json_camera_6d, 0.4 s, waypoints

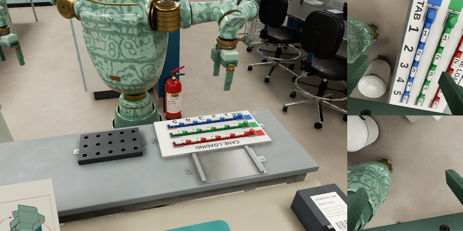R -734 -251 1214, 0 82 57, -92 -23 32, 110. L 170 -128 952, -3 82 57, 21 57 -80, 100. Base. Camera 1457, 0 -82 -57
{"right": {"position": [-0.734, -0.251, 1.214], "rotation": [-0.397, 0.526, -0.752, -0.918, -0.230, 0.323], "gripper": 0.110}, "left": {"position": [0.170, -0.128, 0.952], "rotation": [0.977, -0.096, 0.188, 0.209, 0.567, -0.797], "gripper": 0.100}, "base": [0.000, 0.000, 0.000]}

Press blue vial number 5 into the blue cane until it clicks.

{"done": true}
